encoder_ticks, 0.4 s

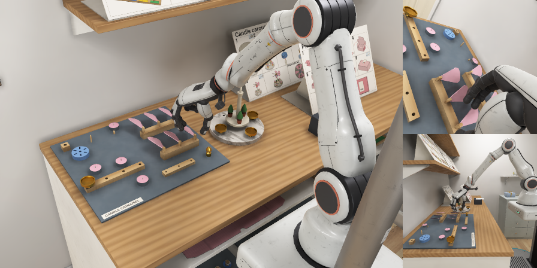R joints 13 27 109 58 29 -112, 677 -41 94, 8 -8 -99, 83 56 2, 55, tips 22 28 177, 34 104 178, 9 105 178, -14 58 91, -30 55 84. Torso joints 585. Base. Camera -215 617 898, 63 -49 -60, -59 -80 4
2192,2355,3292,2704,2380,772,55,22,28,177,34,104,178,9,105,178,-14,58,91,-30,55,84,585,0,0,2048

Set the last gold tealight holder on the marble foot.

2079,2357,3282,2685,2383,829,55,22,28,177,34,104,178,9,105,178,-14,57,94,-30,55,85,585,0,0,2048
